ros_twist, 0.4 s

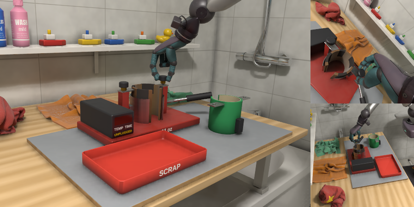R 623 221 160, -1 0 -100, 94 35 -1, 25, tips 15 27 124, 24 66 126, 6 68 125, -10 40 66, -21 39 59. Camera -112 792 324, 78 -57 -26, -59 -81 4

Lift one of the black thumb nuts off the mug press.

twist: {linear: {x: 0.001, y: -0.002, z: 0.001}, angular: {x: 0.00, y: 0.00, z: 0.00}}
gripper: {position: 0.007}
thumb: {thumb_x: 0.002, thumb_y: 0.027, thumb_z: -0.009}
index: {index_x: -0.003, index_y: -0.010, index_z: -0.004}
middle: {middle_x: 0.000, middle_y: -0.010, middle_z: -0.003}
ring: {ring_x: 0.000, ring_y: -0.001, ring_z: -0.006}
little: {little_x: 0.001, little_y: 0.000, little_z: -0.007}
